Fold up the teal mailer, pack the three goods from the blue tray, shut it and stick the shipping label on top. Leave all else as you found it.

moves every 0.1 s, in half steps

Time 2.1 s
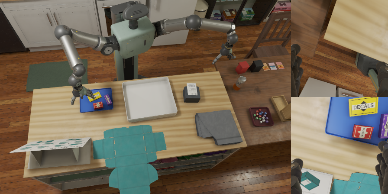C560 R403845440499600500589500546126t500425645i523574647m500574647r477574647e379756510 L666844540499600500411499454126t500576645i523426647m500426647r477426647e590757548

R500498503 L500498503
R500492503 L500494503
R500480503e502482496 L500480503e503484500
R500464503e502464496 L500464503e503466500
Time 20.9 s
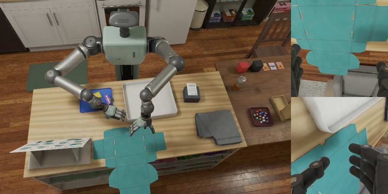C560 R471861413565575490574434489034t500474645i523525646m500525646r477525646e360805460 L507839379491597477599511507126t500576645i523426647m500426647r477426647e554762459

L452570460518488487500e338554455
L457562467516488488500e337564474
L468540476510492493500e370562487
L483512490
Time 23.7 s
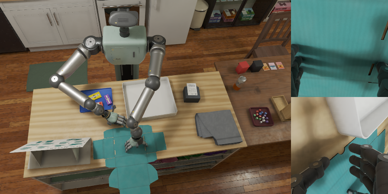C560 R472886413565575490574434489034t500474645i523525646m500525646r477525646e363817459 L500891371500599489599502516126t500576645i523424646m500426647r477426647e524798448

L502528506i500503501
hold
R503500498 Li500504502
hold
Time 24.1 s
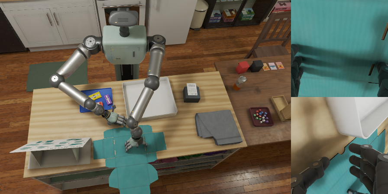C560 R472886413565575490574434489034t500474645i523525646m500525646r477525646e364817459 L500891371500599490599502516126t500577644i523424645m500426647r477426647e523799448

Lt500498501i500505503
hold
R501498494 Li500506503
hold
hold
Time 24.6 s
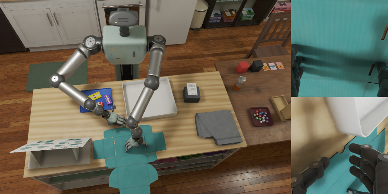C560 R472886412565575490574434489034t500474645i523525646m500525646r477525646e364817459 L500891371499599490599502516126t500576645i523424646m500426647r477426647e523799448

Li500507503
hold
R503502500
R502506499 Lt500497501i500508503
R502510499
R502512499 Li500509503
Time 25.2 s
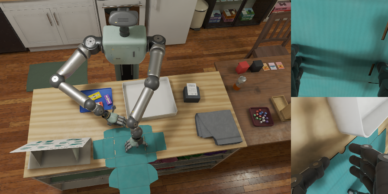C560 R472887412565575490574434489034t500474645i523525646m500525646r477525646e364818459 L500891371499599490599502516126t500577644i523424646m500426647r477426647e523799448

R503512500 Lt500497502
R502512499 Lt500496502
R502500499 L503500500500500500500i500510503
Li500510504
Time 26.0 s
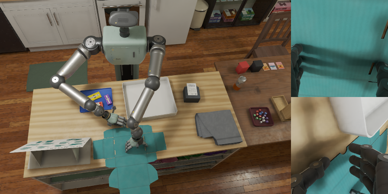C560 R472888412565575490574434489033t500474644i523525646m500525646r477525646e364818459 L500890371499600490599503516126t500575645i523429648m500426647r477426647e524798448

Rt500499501 L501508504
R501500494 L500528507498500497500i500503501
R504500488 L500546510498500494500i500502501
R506500481501502502500 L500550510t500497501
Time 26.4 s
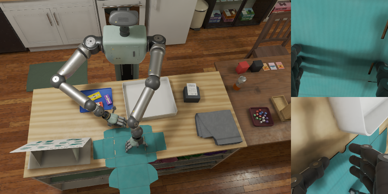C560 R473888411565575490575434489034t500473645i523525646m500525646r477525646e365818459 L500890371499599488599503516126t500575646i523427647m500426647r477426647e524799448

R504502478 Lt500498500
R503494483t500501499
R502482486 Li500503501
R501474484 Lt500498501i500503502
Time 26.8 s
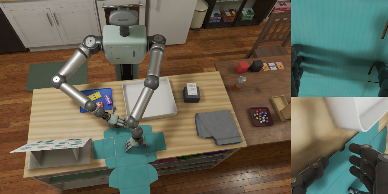C560 R473886409564576491575435487035t500472645i523525646m500525646r477525646e367818457 L500890371499599489599503516126t500575645i523427646m500426647r477426647e523800448

R500472483 L497550510
R501472480t500502500 Li500503502
R502472479 Lt500499501
R503472476t500504499
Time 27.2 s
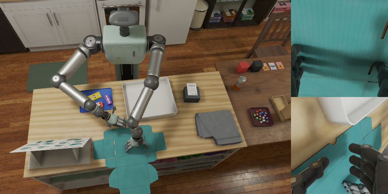C560 R473880406564576490575435487034t500473645i523525646m500525646r477525646e367815456 L500890371499599489599503516126t500575645i523426647m500426647r477426647e522800448

R504478482t500502499
R505478479t500501500
R504480482
R501482504
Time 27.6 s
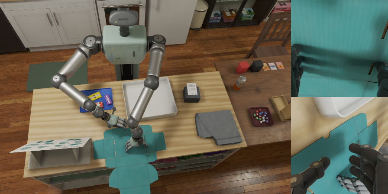C560 R474875403565576490575435488033t500474645i523525646m500525646r477525646e368813455 L500890371499599489599503516126t500575645i523426647m500426647r477426647e522800448

R495490528 Li500502501
R488516538499500498500
R480546534499500496500e468518528
R472562520499500496500
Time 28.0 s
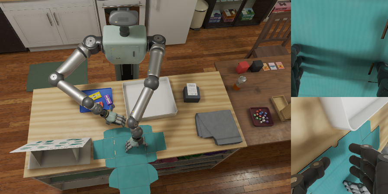C560 R470881411566575489574433488033t500474645i523525646m500525646r477525646e363815459 L500890371499599489599503516126t500575645i523426647m500426647r477426647e522800448

R470562506499500496500
R481540501
R494516499 Lt500499500
hold
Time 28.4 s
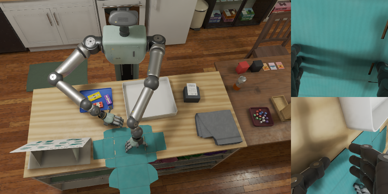C560 R466888412567573489572432489033t500474645i523525646m500525646r477525646e360818463 L500890371499599489599503516126t500576645i523426647m500426647r477426647e522800448

hold
hold
hold
R500502497 Lt500499501
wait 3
R526502501501498504500
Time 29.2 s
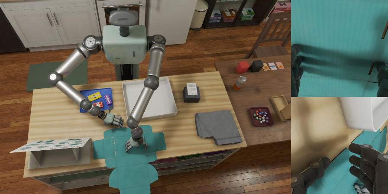C560 R467888412567574489573432488033t500474645i523525646m500525646r477525646e360818463 L500890371499599489599503516126t500576645i523426647m500426647r477426647e522800448

R544502503502498506500
R537502493502500506500
R516502484
R505502479
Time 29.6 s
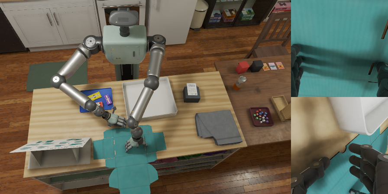C560 R473888410564576490575435488033t500474645i523525646m500525646r477525646e365819458 L500890371499599489599503516126t500576645i523426646m500426647r477426647e522800448

R505502479
hold
Rt500499500
R502502489
hold
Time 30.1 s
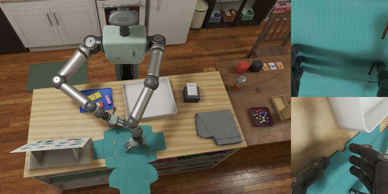C560 R473888409564576491575435488034t500474645i523525646m500525646r477525646e367819457 L500890371499599489599503516126t500576645i523426646m500426647r477426647e522800448

hold
R503502483
R503502480
R502502479
hold
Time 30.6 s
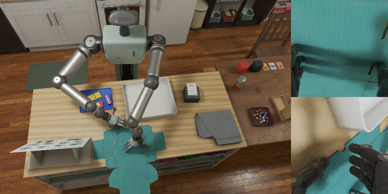C560 R473888409564576492575435487034t500473645i523525646m500525646r477525646e367818457 L500890371499599489599503516126t500576645i523426646m500426647r477426647e522800448

hold
R503494480t500501501
R502484479
R504478478
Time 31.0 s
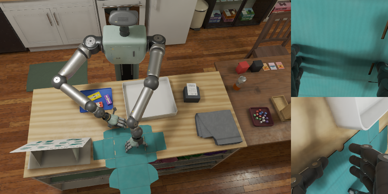C560 R473886408564576491575435487037t500471646i523525646m500525646r477525646e367818457 L500891371500599489599502516126t500576645i523424646m500426647r477426647e522800448

R502474479 Li500504502
R504474478t500505499
R504476475t500506498
R505476472t500507498 Li500506503
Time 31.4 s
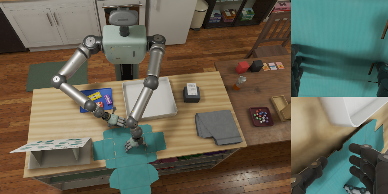C560 R473882407564576492575436487037t500470646i523525646m500525646r477525646e368816456 L500891370500599488599502517126t500576645i523424646m500426647r477426647e522800448

R505476469t500508498
R507474465t500508498 Li500507503
R507476465t500508498
R505480487
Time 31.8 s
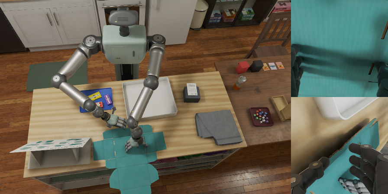C560 R473876404564576491575436487032t500475644i523525646m500525646r477525646e369813455 L500890370500599488599502517126t500576645i523424646m500426647r477426647e522800448

R500490514t500507499e481490511 Li500508503
R489516537498498497500t500500501
R479540539498500494500t500497501
R470560526498500494500t500496501 Lt500498500
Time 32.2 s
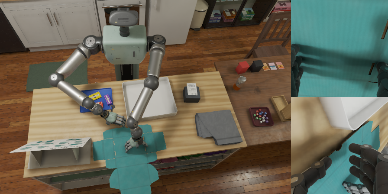C560 R470881411566574489573433488031t500477644i523525646m500525646r477525646e363815459 L500891370500599489599502517126t500576645i523424646m500426647r477426647e522800448

R468562510 Li500509503
R480542502
Lt500497501
Rt500499500 Li500510504
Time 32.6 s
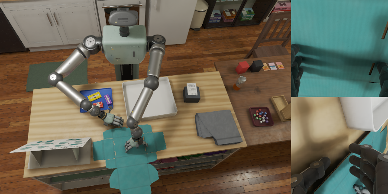C560 R466888412567574489573432489032t500475645i523525646m500525646r477525646e360819463 L500891370499599489599502517126t500577644i523424646m500426647r477426647e522800448

Lt500496502
R501500494500498497500
R489498474500492493500 Li500511504
R477492450499486488500 Lt500496503
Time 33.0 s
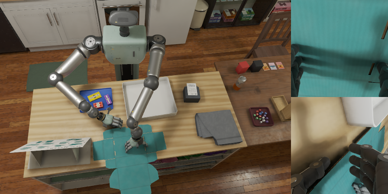C560 R465887408570571492571430492033t500474645i523525646m500525646r477525646e360819463 L500891370500599489599502517126t500577644i523424646m500426647r477426647e522800448

R482476447499482488500 Li500512505
R492458451499480491500
R506450449499486496500 Lt500495502
R516456447500492500500 Li500512505
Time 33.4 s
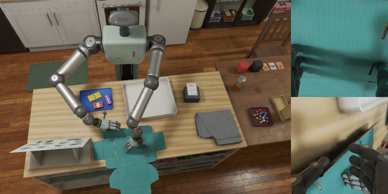C560 R463879398574567500567426500034t500473645i523525646m500525646r477525646e364815458 L500891370500599489599502517126t500576645i523424646m500426647r477426647e522800448

R522468441499492508500
R525484438497488517500 Li500513505
R521498443497484524500t500502500
R513508449498480531500 Lt500495502i500514504
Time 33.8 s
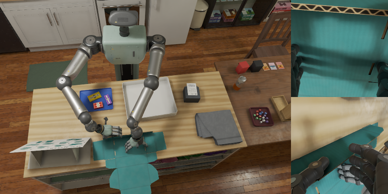C560 R466877387564576507576435507034t500473645i523525646m500525646r477525646e380807448 L500891370499599489599503517126t500576645i523425646m500426647r477426647e522800448

R509516457494484536500
R507522461492488537500t500501500
R506530467494490533500 Lt500494502
R505528477495492523500 Li500515505
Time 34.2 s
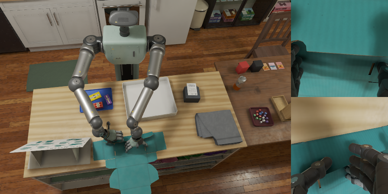C560 R467881381544589510588455517029t500479643i523525646m500525646r477525646e403799440 L500891370500599489599502517126t500577644i523424646m500426647r477426647e522800448

R500502497498502494500t500496501
R496480515503510463500t500494502e396520522
R485470538507508458500t500494502e372530534 Li500516506
R482468557504504468500t500494502e381530543 Lt500493503i500517506
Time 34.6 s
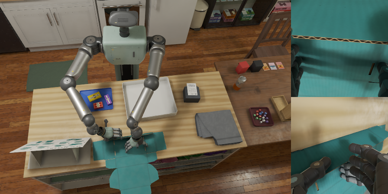C560 R466876386562578509577438512032t500475645i523525646m500525646r477525646e389802444 L500891370499599489599503517126t500577644i523424646m500426647r477426647e523800448

R485478569502502482500
R489488567 Li500517506
R494500543t500499500
R500500514t500502499 Li500518506
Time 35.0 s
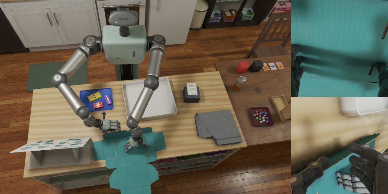C560 R463874398566575509574434511036t500472646i523525646m500525646r477525646e372806451 L500891370499599489599502517126t500577644i523424646m500426647r477426647e522800448

Lt500492503
hold
Lt500492504i500519506
R500500497t500498500i500502500m500502500r500502500 L499546513t500493502i500512504m500502500r500502500
R502490496t500495500i500506500m500506500r500506500 L499538513t500492501i500509501m500505500r500505500
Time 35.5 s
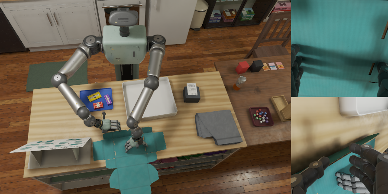C560 R463873398566575509574433511035t500473645i523525646m500525646r477525646e372806451 L500891370499599489599502517126t500577645i523424646m500426647r477427647e522800448

R503480498t500491500i500509500m500509500r500509500 L499526513t500490501i500511501m500508500r500508500
R505472497500500503500t500489500i500511500m500511500r500511500 L499514513t500486501i500515502m500510500r500510500
R506472498499500506500t500488500i500511500m500511500r500511500 L499502513t500484502i500518503m500513501r500510500
R509474496496500508500t500487500i500511500m500511500r500511500 L501492512t500484502i500519503m500515501r500510500
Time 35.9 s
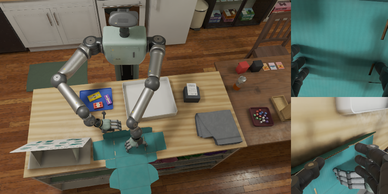C560 R464869396565576509575435511056t500463645i523536646m500536646r477536646e373803451 L500890371500599490599501516118t500570644i523428644m500435646r477438647e524798448

R512478489495500511500t500487500i500512500m500512500r500512500 L501484509t500488501i500518502m500513500r500510499
R516486484495500513500t500488500i500512500m500512500r500512500 L503476505t500492500i500515501m500512500r500511499
R519492482493500517500t500488500i500512500m500512500r500512500 L503472505t500494500i500512500m500511500r500511500
R519496482494500519500t500488500i500511500m500511500r500511500 L505472504t500495500i500511500m500511500r500511500
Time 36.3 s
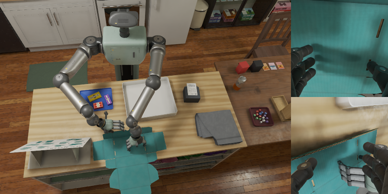C560 R466865392557582506581443514084t500449645i523550647m500550647r477550647e379797448 L500886371501599489599500516089t500558645i523448646m500451646r477451646e525795448

R519498482494500519500t500487500i500511500m500511500r500511500 L505472504498498501500t500493500i500511500m500512500r500512500
R518500480493500517500t500488500i500511500m500511500r500511500 L508474504498496504500t500491500i500512500m500512500r500512500
R518500480493500517500t500487500i500512500m500512500r500512500 L514476502497496507500t500489500i500512500m500512500r500512500
R519500479494502519500t500489500i500509500m500509500r500509500 L520476498497492510500t500489500i500512500m500512500r500512500
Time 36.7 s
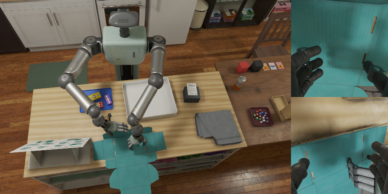C560 R470865387545589502588455516113t500435646i523565647m500565647r477565647e390792444 L501880371499599488598503518067t500550645i523462646m500465646r477465646e530790448

R521502481494502519500t500492500i500508500m500508500r500508500 L527478496496490512500t500489500i500512500m500511500r500510500
R519502479493500517500i500506500m500506500r500506500 L531482495496488515500t500490500i500510500m500505500r500505500
R518504480493500517500t500496500 L533484494494488516500t500490500i500504500m500504500r500504500
R519504482493500517500t500497499i500501500m500501500r500501500 L531486492493488517500t500489500i500503500
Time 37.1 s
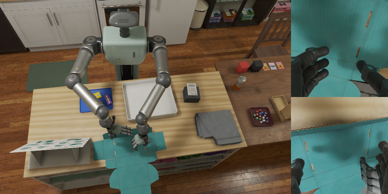C560 R473866382533594497593468517126t500426646i523574647m500574647r477574647e402789441 L507876369490598484596514526047t500538645i523474646m500474646r477474646e542788449

R517506483493500517500 L531486492493486517500t500488499
R516508481493502517500 L531486492496486518500t500491498i500506499m500505499r500505499
R516508481493502517500t500499500 L531486492496486518500t500499500i500501500m500500501r500500501
R514508482494500519500 L530486494493488517500t500499500m500499500r500499500
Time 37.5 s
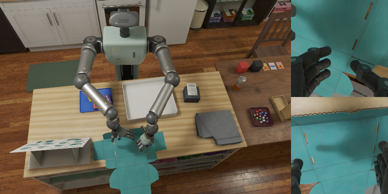C560 R477868377520598493597482518126t500424645i523574647m500574647r477574647e416787440 L514873366479595478590528535033t500528644i523477646m500477646r477477646e556789451

R514508482493500517500 L530488494494488516500t500497500i500501500m500501500r500501500
R516512484493500515500 L531488492494486516500t500488497i500505499m500506498r500506498
R512516486495500513500 L530488494494486516500t500498500i500499500m500499500r500499500e542510514
R509522489496500512500 L529486492493488517500t500501501i500497501e540510515
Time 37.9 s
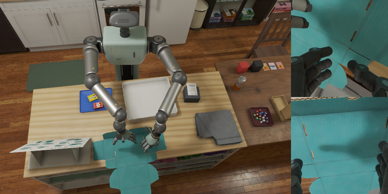C560 R480871373508599489598494519126t500424645i523574647m500574647r477574647e432787442 L520870364470591471582540542026t500522643i523479646m500479646r477479646e568790455

R507522493494502509500 L529484492493488517500e539510517
R502524496496500505500 L529486492494486516500
R497526500498500504500 L529486492494486516500
R498528504 L526486491494486516500
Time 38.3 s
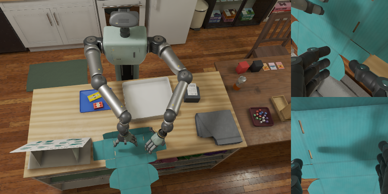C560 R481876371503599486598500519126t500424645i523574647m500574647r477574647e439792443 L527867361462585464571552547032t500526645i523476647m500476646r477476646e577792459

R498526504 L529488492493488517500
R498526504 L529486492493488517500
R496528505 L529486492494486516500
R496534505 L527486493494486516500
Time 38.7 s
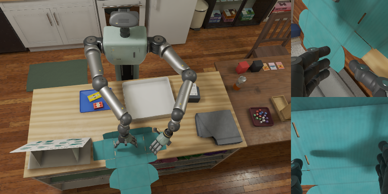C560 R481882371503599486598500519126t500424645i523574647m500574647r477574647e440795443 L534864359456578456559562551033t500526645i523476647m500476646r477476646e585796464

R496542505 L524486493493488515500
R498544504 L515492497496494508500
R496540505 L504496499498498504500
R496536505
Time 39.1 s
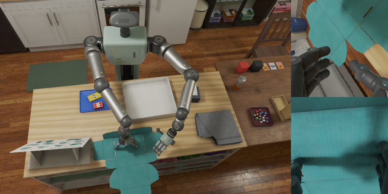C560 R481891371503599486598500519126t500424645i523576646m500574647r477574647e441801443 L538863357453573451551568552033t500526645i523476647m500476646r477476646e588798467

R496536505
R496538505i500497501
hold
Rt500501500i500496502
